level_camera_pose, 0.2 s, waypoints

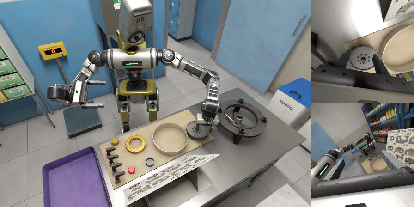R -250 544 599, 99 10 9, 6 28 -96, 110. L 275 824 594, 1 100 1, -99 0 11, 64. Base. Camera 946, 0 71 70, 100 1 0
R438636400599510509506528404110 L569706398501600501401500511064 B500500500

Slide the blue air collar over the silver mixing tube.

L536711383500600499401500512064
